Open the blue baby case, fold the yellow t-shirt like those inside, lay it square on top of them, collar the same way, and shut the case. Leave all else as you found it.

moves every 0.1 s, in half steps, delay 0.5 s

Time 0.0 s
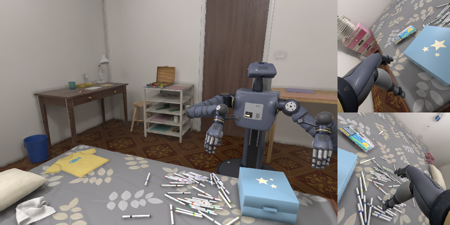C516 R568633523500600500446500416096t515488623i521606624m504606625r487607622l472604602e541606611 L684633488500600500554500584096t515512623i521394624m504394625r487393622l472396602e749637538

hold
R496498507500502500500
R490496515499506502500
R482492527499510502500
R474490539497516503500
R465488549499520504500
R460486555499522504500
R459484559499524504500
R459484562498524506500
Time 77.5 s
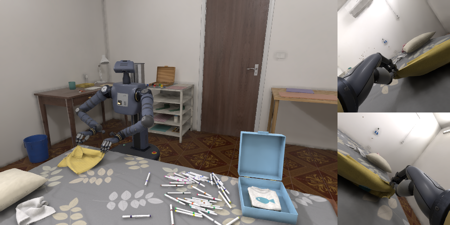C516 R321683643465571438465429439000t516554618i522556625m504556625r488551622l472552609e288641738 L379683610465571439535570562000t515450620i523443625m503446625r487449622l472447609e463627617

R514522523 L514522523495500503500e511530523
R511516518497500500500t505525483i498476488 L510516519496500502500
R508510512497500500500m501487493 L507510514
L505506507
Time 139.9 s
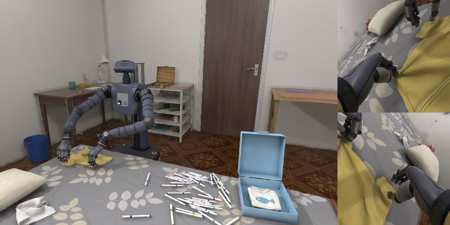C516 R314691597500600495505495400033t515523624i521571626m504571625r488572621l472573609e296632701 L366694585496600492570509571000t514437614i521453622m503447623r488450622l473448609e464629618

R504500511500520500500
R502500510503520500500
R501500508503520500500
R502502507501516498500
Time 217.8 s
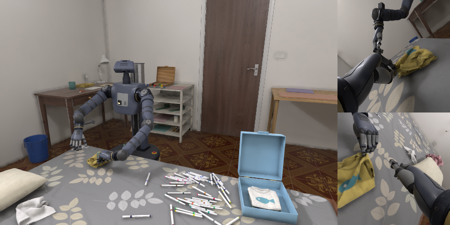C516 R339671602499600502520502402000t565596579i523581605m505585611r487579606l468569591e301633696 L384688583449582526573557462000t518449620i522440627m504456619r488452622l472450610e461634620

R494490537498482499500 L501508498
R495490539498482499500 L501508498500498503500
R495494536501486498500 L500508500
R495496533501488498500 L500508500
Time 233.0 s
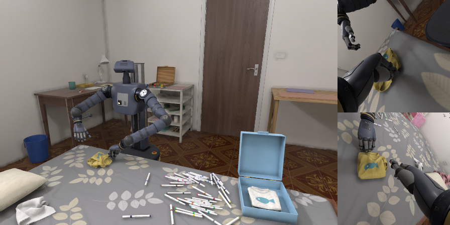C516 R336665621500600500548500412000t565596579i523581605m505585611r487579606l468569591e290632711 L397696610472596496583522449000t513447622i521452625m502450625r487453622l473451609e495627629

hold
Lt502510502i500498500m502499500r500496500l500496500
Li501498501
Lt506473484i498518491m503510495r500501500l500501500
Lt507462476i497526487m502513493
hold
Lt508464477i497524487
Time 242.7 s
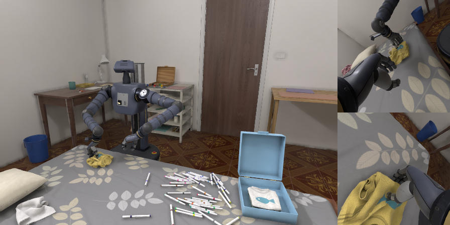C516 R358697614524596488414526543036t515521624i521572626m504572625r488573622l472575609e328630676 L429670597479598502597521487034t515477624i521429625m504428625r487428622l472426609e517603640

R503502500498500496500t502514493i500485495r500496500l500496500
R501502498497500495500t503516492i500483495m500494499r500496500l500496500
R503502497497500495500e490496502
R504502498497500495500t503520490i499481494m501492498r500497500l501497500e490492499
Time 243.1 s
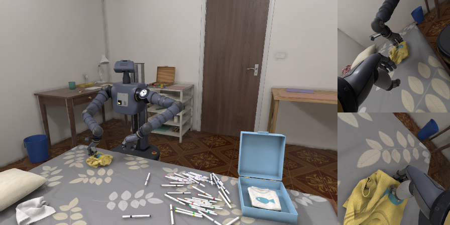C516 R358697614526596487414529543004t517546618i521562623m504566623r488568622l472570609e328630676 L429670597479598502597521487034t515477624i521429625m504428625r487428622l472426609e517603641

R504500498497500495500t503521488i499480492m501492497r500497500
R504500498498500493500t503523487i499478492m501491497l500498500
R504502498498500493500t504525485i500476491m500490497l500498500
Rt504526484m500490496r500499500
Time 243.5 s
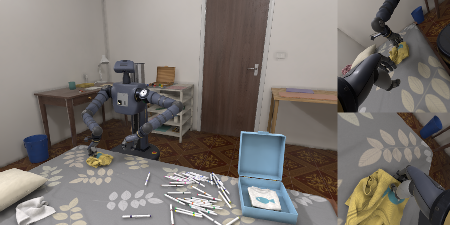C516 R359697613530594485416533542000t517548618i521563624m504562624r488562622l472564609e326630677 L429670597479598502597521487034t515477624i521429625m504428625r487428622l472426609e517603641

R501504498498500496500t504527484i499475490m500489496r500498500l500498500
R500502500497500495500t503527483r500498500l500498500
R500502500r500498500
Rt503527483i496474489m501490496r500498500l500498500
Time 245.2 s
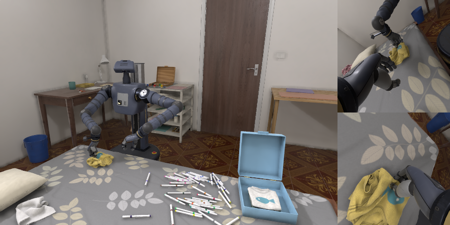C516 R361697612537591482418541540000t517550619i517564626m504558624r488555622l472557609e323630678 L429670597479598502597521487034t515477624i521429625m504428625r487428622l472426609e517603641

R505478497
R505476497
R505476497500500497500
R507476498
R508476497
R510478495500498500500
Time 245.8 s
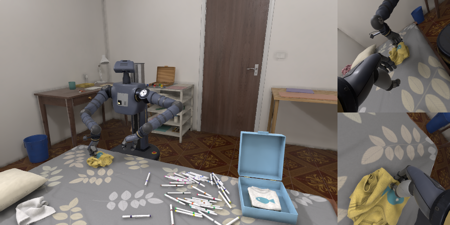C516 R361694612537591482418541541000t517550619i517564626m504558624r488555622l472556609e323629678 L429670597479598502597521487034t515477624i521429625m504428625r487428622l472426609e517603641

R507478495
R507476495
R510476495e502480489
R510478495e501474487
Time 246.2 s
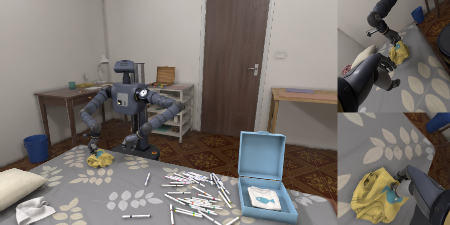C516 R363689611538591482419542540000t517550619i517564626m504558624r488555622l472556609e323628677 L429670597479598502597521487034t515477624i521429625m504428625r487428622l472426609e517603641

R510478495e502476489
R510478495501498498500e504478490
R510478495e504476490
R508478494e504476490
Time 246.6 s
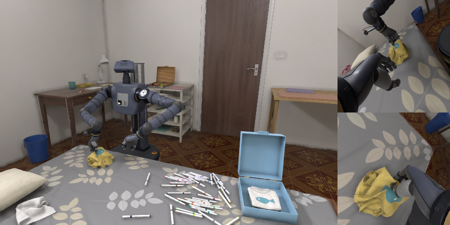C516 R364685610538591482418542540000t517550619i517564626m504558624r488555622l472556609e324626676 L429670597479598502597521487034t515477624i521429625m504428625r487428622l472426609e517603641

R508476494500498500500e504476490
R510476495e504476490
R510476495500496503500e506474490
R510476495500496503500e508474488
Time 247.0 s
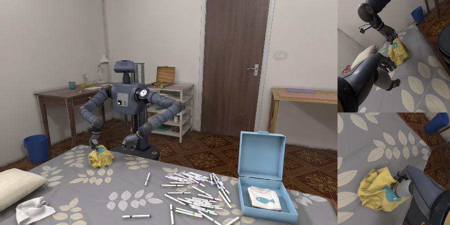C516 R367679609538591483418542539000t517550619i517564626m504558624r488555622l472556609e324620673 L429670597479598502597521487034t515477624i521429625m504428625r487428622l472426609e517603641

R510476495502494501500e511476488
R508478494502494501500e509474489
R508478494500496503500
R510476495500496503500
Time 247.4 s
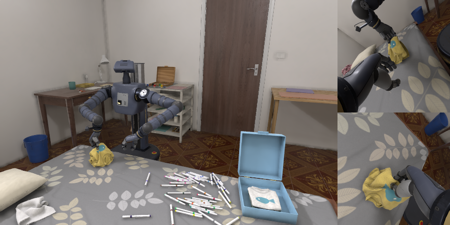C516 R369674608538591483418542538000t517550619i517564626m504558624r488555622l472556609e325614670 L429670597479598503597521487034t515477624i521429625m504428625r487428622l472426609e517603640

R510476495502494501500
R507476495502494501500
R507480495500496503500
R508482497500498503500
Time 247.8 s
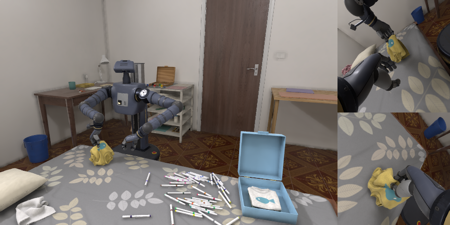C516 R371670607537592485415540535000t517550619i517564626m504558624r488555622l472556609e327609668 L429670597479598502597521487034t515477624i521429625m504428625r487428622l472426609e517603641

R505486497502498501500
R503490497500498500500
hold
hold
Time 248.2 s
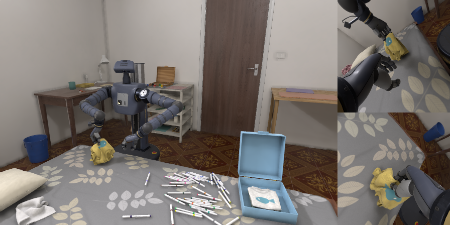C516 R372665606536592487414539532000t517550619i517564626m504558624r488555622l472556609e329607667 L429670597479598502597521487034t515477624i521429625m504428625r487428622l472426609e517603641

hold
hold
hold
hold
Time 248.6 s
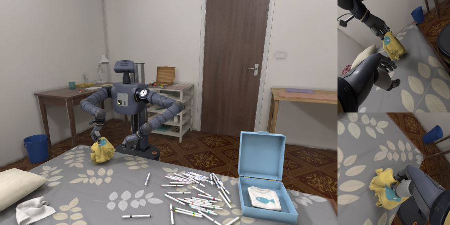C516 R373662605536593488413538531000t517550619i517564626m504558624r488555622l472556609e331605666 L429670597479598502597521487034t515477624i521429625m504428625r487428622l472426609e517603641

hold
hold
hold
hold
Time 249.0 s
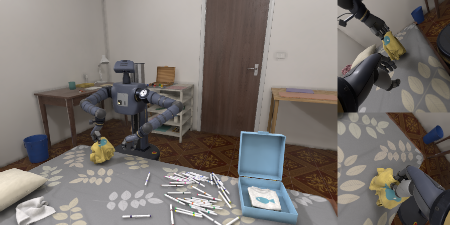C516 R374662605536593488413538531000t517550619i517564626m504558624r488555622l472556609e331605666 L429670597479598502597521487034t515477624i521429625m504428625r487428622l472426609e517603641

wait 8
R500494500500496500500 L499500502500498500500
R500488500500494500500 L499498502
R497482500500490500500 L497496503501496498500
R497478500500486500500 L496494505501496498500
R496474499500484500500e490470499 L496494505500494497500
R496470499500482500500e493458496 L496494505500494497500
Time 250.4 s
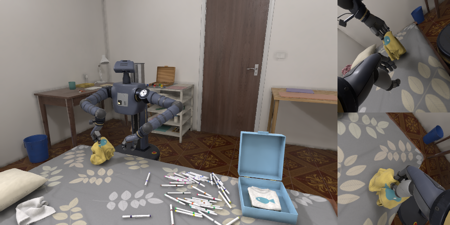C516 R374662605536593488412538530000t517550619i517564626m504558624r488555622l472556609e331605666 L429670597479598502597521488033t515477624i521429625m504428625r487428622l472426609e517603641

R496470499500480500500e493466499 L496494505500494500500
R496472499500480500500e489474504 L496494505500494500500
R494478500500480500500e492486501 L496496505500492497500
R494482500500480500500e490490502 L493494505500494497500
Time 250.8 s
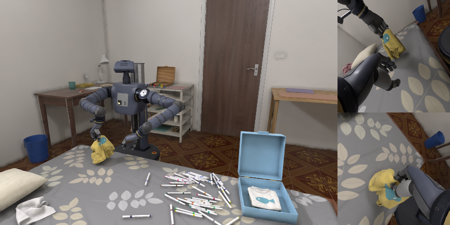C516 R373657605537593492410538521000t517550619i517564626m504558624r488555622l472556609e329601666 L429669598480598502598520491033t515477624i521429625m504428625r487428622l472426609e518603641

R496482499500480500500i503471488 L493492505500494500500
R494484500500480500500 L495494506501494498500
R494488500500480500500 L496494505501494498500
R494488500500480500500 L495494503500492497500
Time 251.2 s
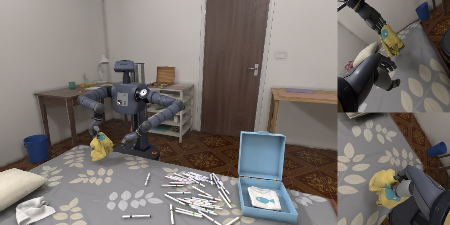C516 R372652605537593497408537508000t518550619i517564626m504558624r488555622l472556609e327595667 L428668599481598501598519496034t515477624i521429625m504428625r487428622l472426609e519601642

R494488500500480500500 L496494505500492497500
R494486500500480500500 L496494505500494500500
R494488500500480500500 L495494503500494500500
R494488500500480500500 L493494505500494497500
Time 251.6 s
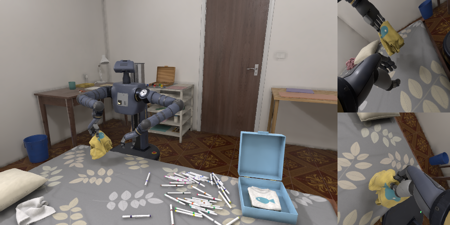C516 R371648605537593503407537494000t519550619i518564626m504557624r488555622l472556609e325593667 L427667600482598501598518501034t515477624i521429625m504428625r487428622l472426609e519600642

R493490502500480500500 L495492506500494497500
R493490502500480500500 L496492505500494500500
R493490502500480500500 L496494505500494500500
R493490502500480500500 L495494503500492497500
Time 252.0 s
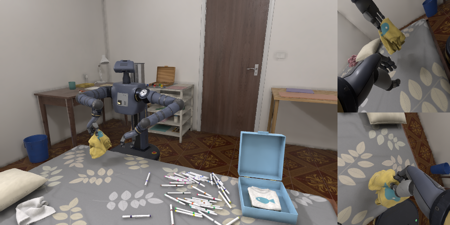C516 R370646606536593509409537480000t519550619i518564626m504557624r488555622l472556609e323592668 L426665601483599500598517506034t515477624i521429625m504428625r487428622l472426609e519599643

R493490502498480499500 L495494503500492497500
R492490501498480499500 L495494506501494498500
R492490503500480500500 L496494505501494498500
R492490503500480500500e490486505 L496494505500494497500
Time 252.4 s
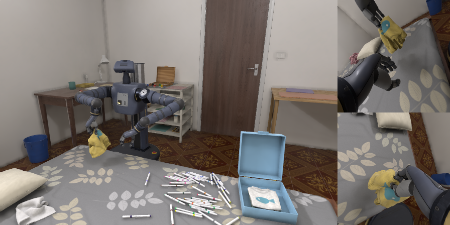C516 R368644606534593514413537466000t519551619i518564626m504557624r488555622l472556609e321591669 L425664602484599499598516510034t515477624i521429625m504428625r487428622l472426609e520598643

R492492503500480500500r500499500 L495494506498494499500e502496501
R492492503500480500500 L496494505500494500500
R493492502500480500500 L495492503501494498500
R492496503500482500500 L495496506501494498500
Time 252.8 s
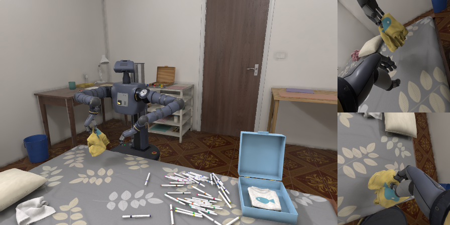C516 R367642607532593519420537454000t519551619i518564626m504557624r488555622l472556609e318590670 L424663602486599499598514516034t515477624i521429625m504428625r487428622l472426609e520598643

R490494502500482500500 L495494503498492499500
R490492505500480500500 L496494505500492497500
R492492503500480500500 L495494506500494497500
R492494503500480500500 L495494503501494498500
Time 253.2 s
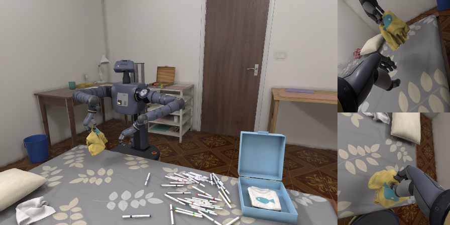C516 R365640607529593523428537442000t520551619i518565626m504557624r488554622l472556609e315587672 L423662603487599499597513520034t515477624i521429625m504428625r487428622l472426609e520597643

R490496505500480500500 L495494503501494498500
R490496505500480500500 L496494505498494499500
R490496505500480500500 L495494506498494499500
R490498505500480500500 L496494505501492498500
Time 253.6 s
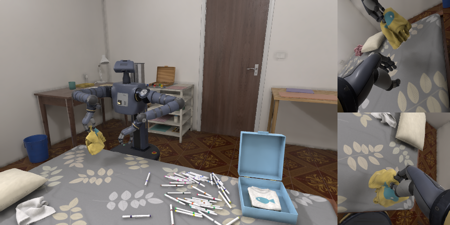C516 R363639608526593527435537433000t520551619i518565626m504556624r488554622l472556609e313587673 L422661604489599498596511525034t515477624i521429625m504428625r487428622l472426609e520597644

R490498505500480500500t501527482 L495492503501492498500
R490498505500480500500 L495492503500494497500
R490498505500482500500i502470488 L496494505500496497500
R490498505501486498500l500499500 L496496505500496500500
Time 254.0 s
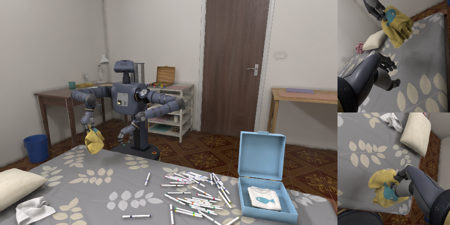C516 R361638609521593531448537423000t520551619i518565626m504556624r488554622l472556609e310587675 L421659605490599497595510530034t515477624i521429625m504428625r487428622l472426609e520597643

R493498505501488498500 L497498503500496500500
R496500502500492500500m500492496 L497498503
R497500500
hold
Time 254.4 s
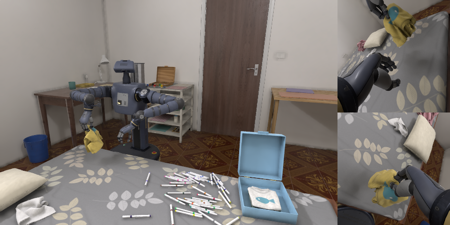C516 R358638610516593534459537417000t520551619i518565626m504556623r488554622l472556609e308587676 L420658606492600497593509534034t515477624i521429625m504428625r487428622l472426609e520598643

hold
hold
hold
Ri502469487
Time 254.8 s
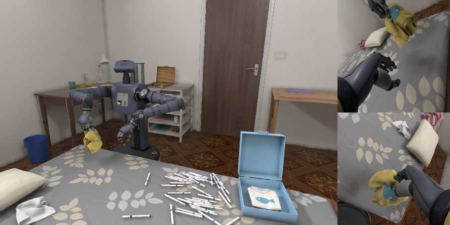C516 R357638611514593535465538414000t521551619i518565626m504555623r488554622l472556609e307587677 L419657606492600497593509536034t515477624i521429625m504428625r487428622l472426609e520598643

hold
hold
hold
hold
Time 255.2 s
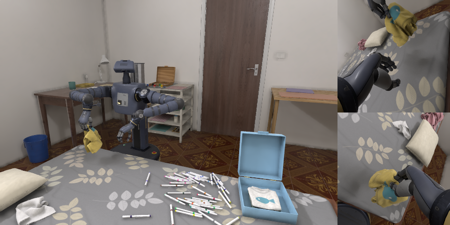C516 R357637611514593535464538414000t521551619i518565626m504554623r488554622l472556609e306587677 L419657606492600497593509536034t515477624i521429625m504428625r487428622l472426609e520598643

Rt501528482
hold
Rr500499500
Rm501493497l500499500
Rt500528481
hold
Rm500492496
hold
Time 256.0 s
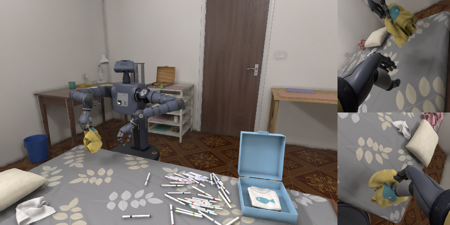C516 R357637611514593535464538414000t521552620i518565627m504554623r488554622l472556609e306587677 L419657606492600497593509536034t515477624i521429625m504428625r487428622l472426609e520598643

Ri501468487
hold
Rt500528481
Rr499499500
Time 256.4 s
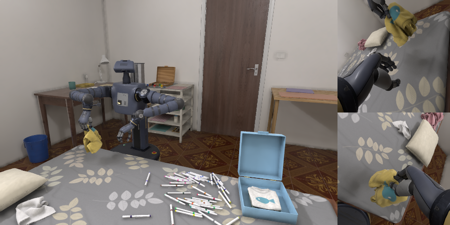C516 R357637611514593535464538414000t521552620i518565627m504554623r488553622l472555609e306587677 L419657606492600497593509536034t515477624i521429625m504428625r487428622l472426609e520598643

hold
Rr500499500
hold
hold
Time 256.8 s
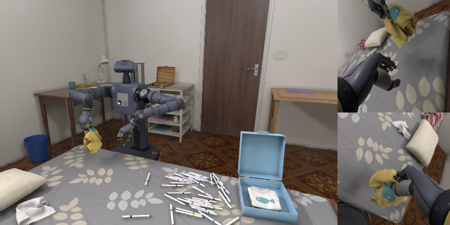C516 R357637611514593535464538414000t522552620i521565627m504551622r488553622l472555609e306587677 L419657606492600497593509536034t515477624i521429625m504428625r487428622l472426609e520598643

hold
hold
hold
hold
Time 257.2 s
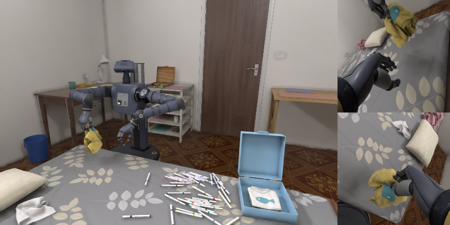C516 R357637611514593535464538414000t522552620i521565627m504551622r487552622l472555609e306587677 L419657606492600497593509536034t515477624i521429625m504428625r487428622l472426609e520598643

hold
hold
hold
hold
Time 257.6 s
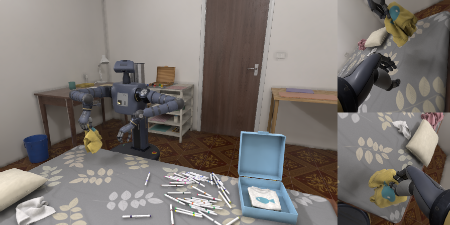C516 R357637611514593535464538414000t522552620i521565627m504551622r488552622l472555609e306587677 L419657606492600497593509536034t515477624i521429625m504428625r487428622l472426609e520598643

hold
hold
hold
hold
